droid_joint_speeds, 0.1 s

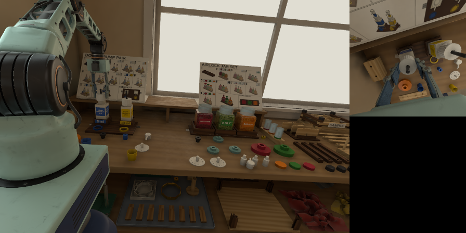R joints -18 56 -13 52 11 74 8, 675 132 1046, 0 -1 -100, -1 -100 1, 49. Torso joints 443. Base. Camera -259 -239 1289, 94 -5 -35, -2 -100 8

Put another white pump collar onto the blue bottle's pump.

[0.00, 0.02, 0.00, 0.02, 0.00, -0.04, 0.00, 0.71, 0.000, 0.000, 0.000, 0.00]
